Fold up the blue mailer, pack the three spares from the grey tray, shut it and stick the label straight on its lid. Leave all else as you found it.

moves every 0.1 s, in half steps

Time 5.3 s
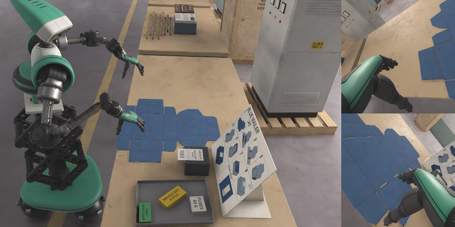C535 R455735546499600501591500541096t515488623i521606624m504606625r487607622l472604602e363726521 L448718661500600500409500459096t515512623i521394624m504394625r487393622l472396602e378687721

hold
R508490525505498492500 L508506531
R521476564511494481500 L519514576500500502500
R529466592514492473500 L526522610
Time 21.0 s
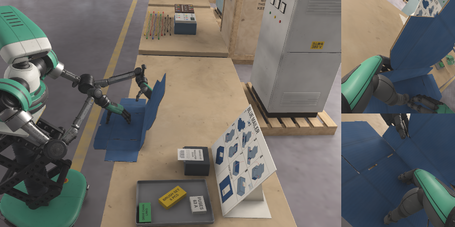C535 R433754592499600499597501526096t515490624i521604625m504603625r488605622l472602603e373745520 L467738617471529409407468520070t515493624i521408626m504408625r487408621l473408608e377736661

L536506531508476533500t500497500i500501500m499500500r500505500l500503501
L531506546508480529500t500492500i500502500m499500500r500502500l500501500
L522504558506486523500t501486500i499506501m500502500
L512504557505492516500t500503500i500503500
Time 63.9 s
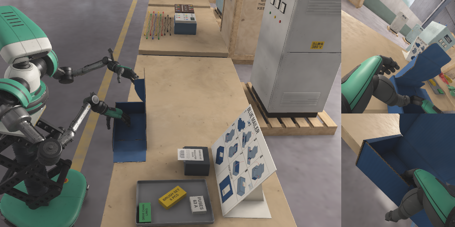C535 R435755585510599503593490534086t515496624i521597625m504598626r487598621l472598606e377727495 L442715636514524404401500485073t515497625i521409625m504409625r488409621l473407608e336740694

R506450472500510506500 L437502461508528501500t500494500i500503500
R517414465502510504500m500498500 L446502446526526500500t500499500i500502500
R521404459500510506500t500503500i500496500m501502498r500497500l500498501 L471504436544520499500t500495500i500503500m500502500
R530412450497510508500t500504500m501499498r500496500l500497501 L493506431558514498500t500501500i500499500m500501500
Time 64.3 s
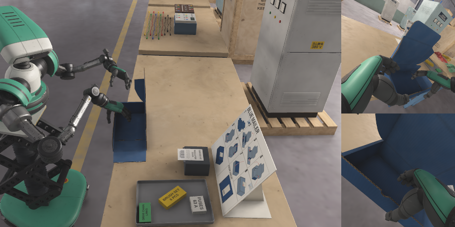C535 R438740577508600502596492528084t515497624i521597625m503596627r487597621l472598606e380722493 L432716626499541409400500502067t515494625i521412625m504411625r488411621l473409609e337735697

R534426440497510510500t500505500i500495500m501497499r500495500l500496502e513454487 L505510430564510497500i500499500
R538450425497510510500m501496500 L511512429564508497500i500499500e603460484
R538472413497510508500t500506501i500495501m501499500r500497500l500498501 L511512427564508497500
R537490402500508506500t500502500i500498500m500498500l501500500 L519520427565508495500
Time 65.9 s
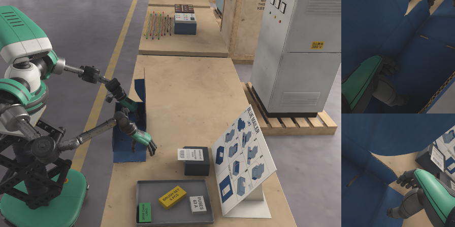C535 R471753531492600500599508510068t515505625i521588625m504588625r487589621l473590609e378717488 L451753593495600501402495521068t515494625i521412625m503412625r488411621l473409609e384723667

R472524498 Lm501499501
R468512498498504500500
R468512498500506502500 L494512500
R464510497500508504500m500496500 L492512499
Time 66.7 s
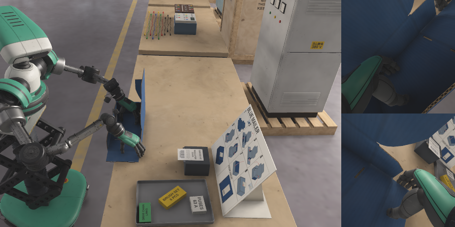C535 R459754530494600501600506500070t515505625i521590625m504590625r487589621l473590609e369719480 L449753593495600501402495521066t515494625i521414625m504413625r488411621l473409609e383724667

R522470498525508508500t500499500m500498501l500501500
R532460494540510507500t500504500i500496501m500498500 Li500497500
R529464494548512507500t500499499i500502500m500503499r500501500l500502500 L498514502
R521472493556514508500i500503500 L498518502i500496500m501497501
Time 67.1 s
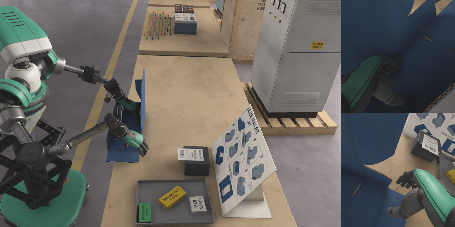C535 R464746530490595531599512495066t515506625i521587626m504588625r487589621l473591609e370718480 L449753593495600501402495521067t515494625i522413625m504412625r488411621l473409609e383724668

R517476493562516509500t500496500i500505500m500504500r500502500l500502499 L498524500i499496500m500497501
R513482493564518509500t500497500 L500528500
R508488497564518507500r500502500 L500532502
R502496500566518507500t500498500i500501500m500501500r500502500l499504499 L500534502i500495500m501496501
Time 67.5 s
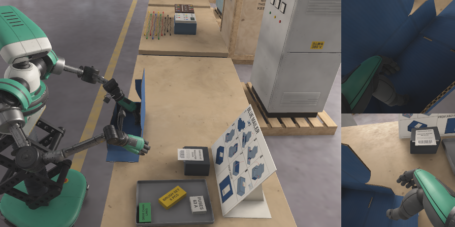C535 R465742531491574567598520491073t515503624i521591626m504591625r487591621l473590609e366723479 L449753593497600501402497521066t515494625i521414625m504413625r488411621l473409609e383724668

R498504502566518509500t500497500i500502500m500502500r500503500l499505498
R495508508566516509500t500498500 Li500494500
R493510508560516508500 L500532502m501495502
R498508504538510505500m500501500e474524502 Li500493500
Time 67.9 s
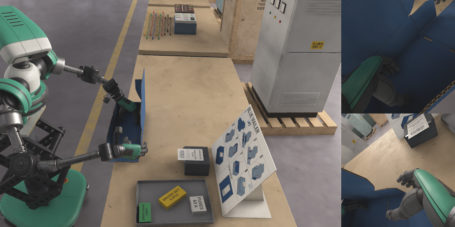C535 R464741533499535594595530490077t515500624i521593626m504593625r487594621l472595607e358732480 L449753593498600500402498521066t515494625i521414625m504413625r488411621l473409609e383725668

Re490506499
Rl500499500 Li500492500
R504504500500500502500 Lm501494502
Rl501499501
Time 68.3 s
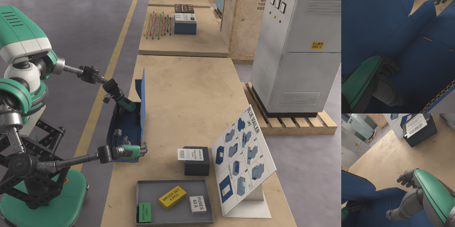C535 R463741533500529596594532490078t515500624i521593626m504593625r487594621l472594607e356732480 L449753593498600500402498521066t515494625i521413626m504413625r488411621l473409609e383725668

Rl501499501 Li500491500
hold
Rl500501500 Li500491499
R508504501 Lm501494502
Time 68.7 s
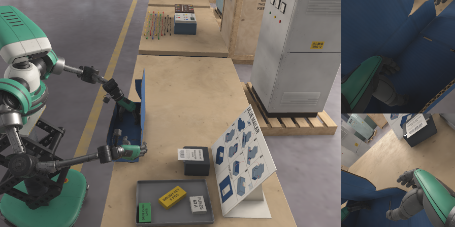C535 R463741533500529596594532490078t515500624i521593626m504593625r487594621l473594608e356732480 L449753593498600500402498521067t515494625i521412626m504412625r488411621l473409609e383725668

R512506499 Li500490499
Lm501493502
Li500498500
R504504500 Li500501500m501491503
Li499503500
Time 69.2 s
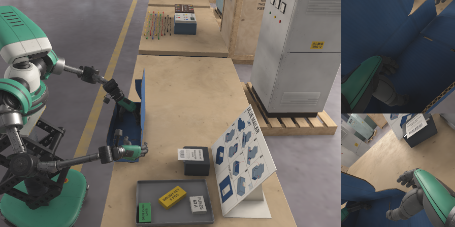C535 R464741533500529596594532490078t515500624i521593626m504593625r487594621l473594607e357733480 L449753593498600501402498521071t515494625i521404625m504413624r488411621l473409609e383725668

R504504502 Li499504500m501491503
R498504526 Li499505500m501490503
R488504553500498500500 Li500506500
R466504560 Li500506500m501489503
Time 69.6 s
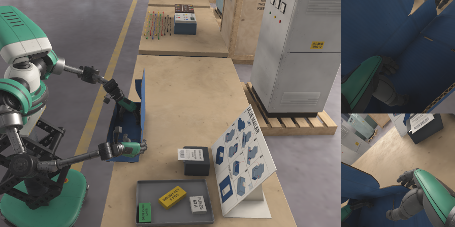C535 R462741541499529596595531491078t515500624i521593626m504593625r487594621l473594607e357733481 L449753593498600501402498521069t515494625i520408625m504414624r488411621l473409609e383724668

R446504546 Li501506500m501488503
R439504542 Li500506501m500488503
R446502552 Lm500487503
R465504566 Li500505501m500487503
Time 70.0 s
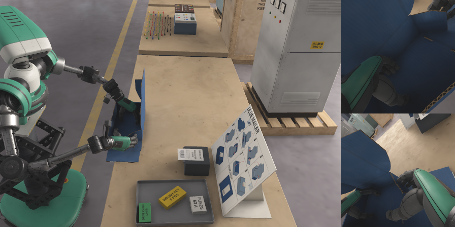C535 R449741550500529596595531490079t515500624i521595625m504594625r487594621l473594607e348734476 L449753593498600501402498521068t515494625i520410625m504413625r488411621l473409609e383724668

R485504573 Lm500487503
R513504573 Lm500486503
R535502565i500498500 Li501505500
R533502543i500498500
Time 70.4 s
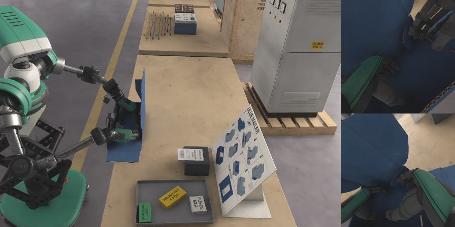C535 R452741565499529596595531491077t515500624i521592626m504594625r487594621l473594607e353737482 L449753593498600501402498521066t515494625i521413625m504413625r488411621l473409609e383724668

R515504511 Lm500485502
R493504465
R477502426500498498500i500501500
R477504406501490492500i500502500 Li500500501m500484502
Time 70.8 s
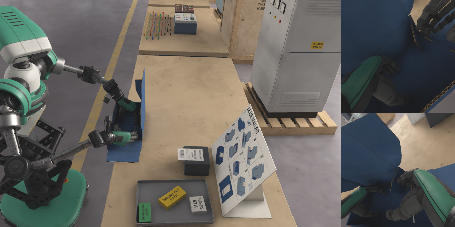C535 R448741556499529596595530492077t515500624i521592626m504594625r487594621l473594607e350736479 L449753593498600501402498521066t515494625i521415625m504413625r488411621l473409609e383724668

R485508403499480484500 Li500499500
R491512403500474478500
R491514409502474478500 Li500499500
R467514435501480484500 Li500498500
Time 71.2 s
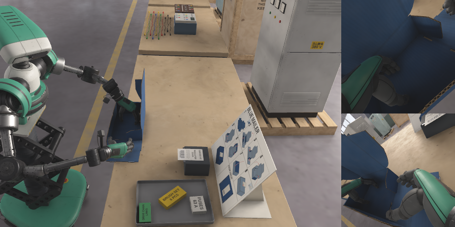C535 R444743536487529595598515508078t515500624i521593626m504594625r487594621l473594607e344736476 L449753593498600501402498521066t515494625i521414625m504412625r488411621l473409609e383724668

R442512466499488490500 Lm501484502
R453508489 Li500497500
R484506497
Li499497500
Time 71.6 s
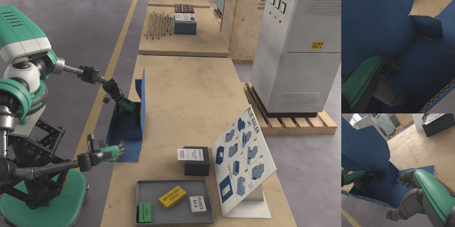C535 R436744533485531594599512511078t515501624i521593626m504594625r487594621l473594607e336735474 L449753593498600501402498521067t515494625i521413625m504412625r488411621l473409609e383724668

hold
R508504505 Lm500484502
R512504527
R522504552
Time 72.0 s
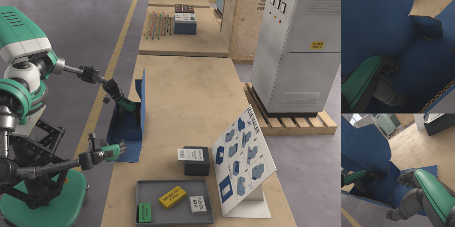C535 R436744536485530594599512512078t515501624i521593626m504594625r487594621l473594607e337736474 L449753593498600501402498521068t515494625i520411625m504412625r488411621l473409609e383724668

R542504555
R561504545 Li501499500
R565504541
R556504550500502500500 Lm501483502
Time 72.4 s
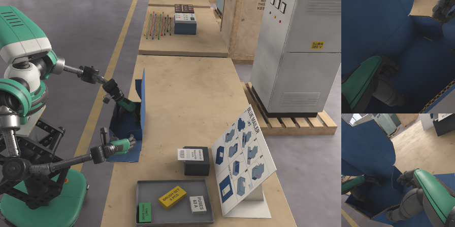C535 R447744547484530594598512513079t514499624i521593626m504594625r487594621l473594607e348738480 L449753593498600501402498521068t515494625i521411625m504412625r488411621l473409609e383724668

R535504565 Lm501483501
R517504573e521506518
R491504572t501502500 Lm501482501
R473504566
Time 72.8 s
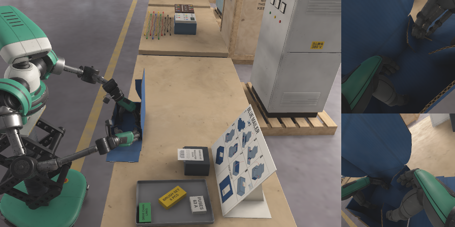C535 R448744562485531594599512512077t514501624i521593626m504594625r487594621l473594607e353740484 L449753593498600501402498521068t515494625i521411625m504412625r488411621l473409609e383725668

R477504542 Li500501500
R493504512t501501500m500499500r500499500
R509504463i500500499
R516502421i500499499m500498500r500498500l500499500
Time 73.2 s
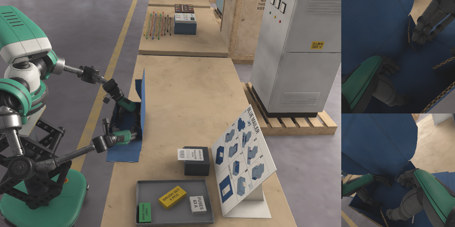C535 R446744561485531594599512511075t515503624i521592625m504593625r487593621l473594607e351740484 L449753593498600501402498521068t515494625i521411625m504412625r488411621l473409609e383725668

R507500402502506500500t500503500i500499500m500499500
R491500405506512496500t500510500i500496501m500497500r500496500l500498501 Li499502500
R468502411509520493500t500515500i500494501m500496500r500497500 Lm500482502
R448502418511526491500t500501500i500498500m500498500l499500500
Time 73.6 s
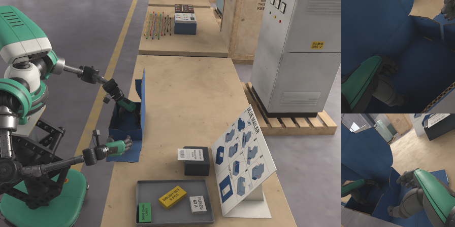C535 R442743541498527596600508500060t515513624i521588626m504589625r487590621l473591609e340738477 L449753593498600501402498521068t515494625i521411625m504412625r488411621l473409609e383725668

R433504431515528491500i500498500m500497500r500497500
R424508442515528489500t500495500l500498500 Li500502500
R419514452515524489500t500501500i501500500m500499500r500496500l500498500
R417520460515520489500t500509500i500498500m500499500r500497500l500497500
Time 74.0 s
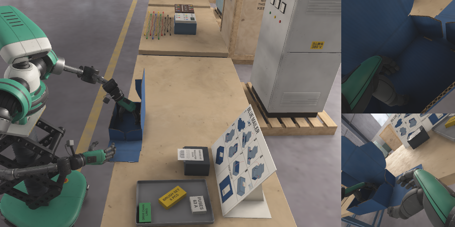C535 R425744528519517597598501481063t515509624i521587626m504588625r488587621l473588609e312740478 L449753593498600501402498521068t515494625i521412625m504412625r488411621l473409609e383725668

R428538469515516491500t500501500i500497500m500497500 Li500502500
R443558478513512493500t500505500e426532581
R467576490512508495500t500496500e461532571
R488588499510504499500
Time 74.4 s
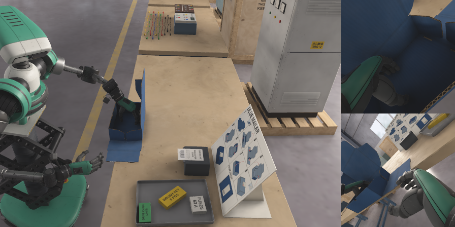C535 R414757524528507596596498472057t515512624i521585626m504585625r488585621l473586609e295747494 L449753593498600501402498521067t515494625i521413625m504412625r488411621l473409609e383724668

R515570515
R536542529504500500500 Li500500501
R551520538t500499500
R557510540
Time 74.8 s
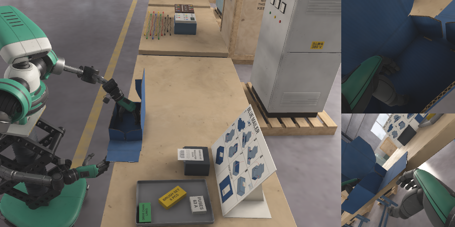C535 R419764530528504596596498472060t515510624i521585626m504585625r488585621l473586609e301753500 L449753593498600501402498521067t515494625i521413626m504412625r488411621l473409609e383725668

R540504527 Li501499500
R519504509
hold
Li501498500m500482501
R504500500
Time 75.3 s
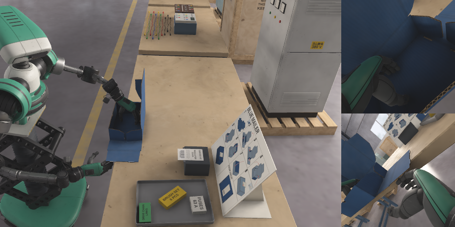C535 R424764534528504596596498472060t515510624i521585626m504585625r488585621l473586609e305754500 L449753593498600501402498521067t515494625i521413626m504412625r488411621l473409609e383725668

R504480506500500502500
R503456514
R507446519496496496500 Li500498499m500482501
R509448521493492489500t500501500i500499500m500499500r500499500l500499500 Li500497499
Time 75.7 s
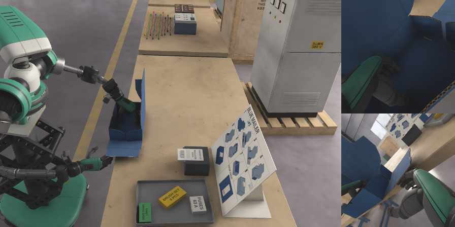C535 R424757536527505596596497473060t515510624i520585626m504585625r488585621l473586609e304752497 L449753593498600501402498521068t515494625i521412626m504411625r488411621l473409609e383725668

R514458523486488475500t500504500
R518468525477482460500t500509500i501497500m500498500r500498500 Li500499500
R522474524474478450500t500513499i501494500m500496500r500499500 Li500501501
R525476520472478448500t500498500i501499500m500499500
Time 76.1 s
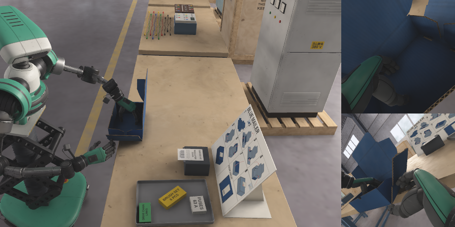C535 R426749541518514597594469487050t515517624i520582626m504583625r488584621l473585609e312755499 L449753593498600501402498521069t515494625i521410625m504412625r488411621l473409609e383725668

R527478514472478448500i501501500
R529478510470478450500i501504500e572502497 Li500502500m501481501
R529478508470476450500i501504500e575496489
R529478508470476450500i501504500e577492492
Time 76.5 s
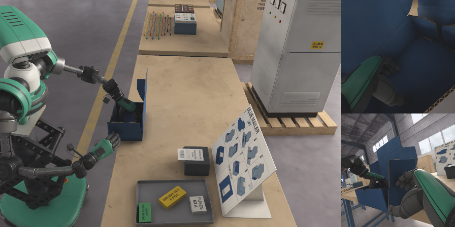C535 R431744543510530595575435512055t515511625i521581625m504583625r488584621l473585609e327757500 L449753593498600501402498521069t515494625i521410625m504412625r488411621l473409609e383724668

R531476508472478450500i501504500e579488492
R536472507472478450500 Li500503500
R538472505470478450500
R538472505470476450500
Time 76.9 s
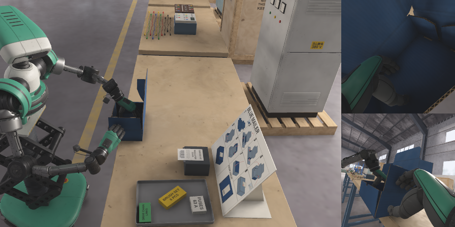C535 R437738545509546588542418538057t515511625i522583625m504583625r488584621l473585609e344753498 L449753593498600501402498521068t515494625i521411625m504412625r488411621l473409609e383724668

R535474509471476454500 Li499502500
R535478515473478460500 Li499502500
R530486528478480474500
R525496540479480490500
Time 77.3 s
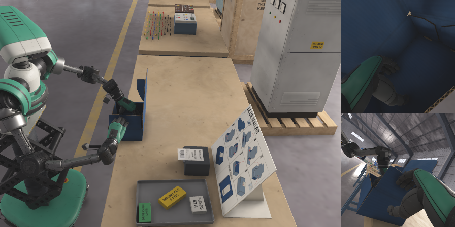C535 R442733548510559580510419558057t515511625i522584625m504583625r488584621l473585609e359746498 L449753593498600501402498521068t515494625i521412625m504412625r488411621l473409609e383724668

R521506546472482500500i499501500
R521512544464484503500
R519520538456488505500 Li500502500
R518524531450492502500
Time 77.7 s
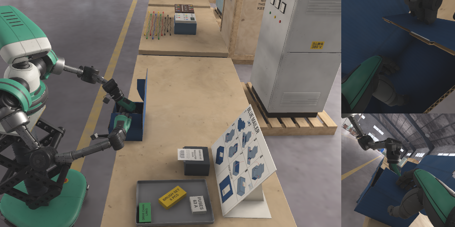C535 R445735556501578563501437578057t515511625i521584625m504582625r488584621l473585609e370738499 L449753593498600501402498521068t515494625i520412625m504411625r488411621l473409609e383724668

R512526525446496502500i500499500
R509526519446500502500t500501500i500498500m499499501r500498500l500498500 Li501501500
R507528513454500501500t500503500i500499500
R505528508462500499500t500509499i500496500m500498500r500496500l500496500
